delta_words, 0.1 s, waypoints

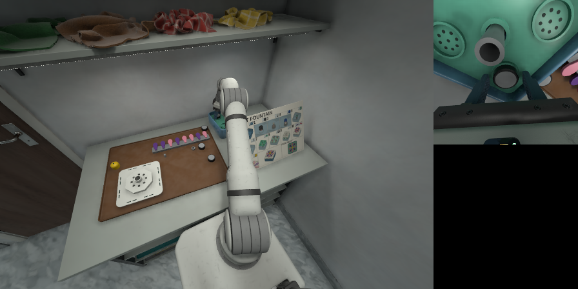R 5 622 844, -16 98 7, -39 0 -92, 57. Base. Camera 706, 0 74 67, 100 0 0

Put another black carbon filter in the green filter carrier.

R left 2 up 25 near 2 tipaway 0 B500500500
